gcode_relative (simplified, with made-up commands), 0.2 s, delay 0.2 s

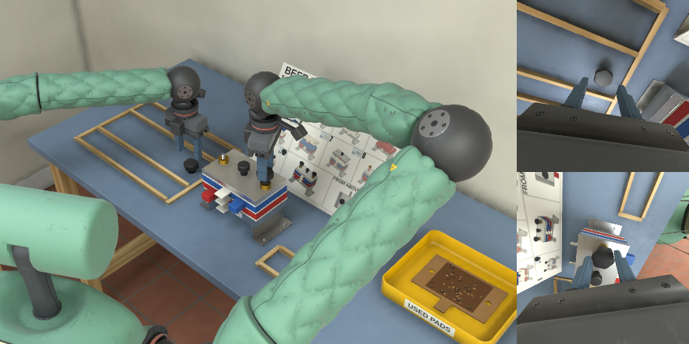R 673 -150 184, 0 0 -100, -100 -4 0, 40. L 822 113 70, 0 0 -100, -31 -95 0, 52. Camera -460 -528 1145, 73 26 -63, 32 -95 -1

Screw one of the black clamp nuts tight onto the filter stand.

T1 G91 G1 X0.0 Y0.0 Z0.0 A-0.4 B-0.1 C-0.5 S54.5
T2 G91 G1 X0.0 Y-0.1 Z0.0
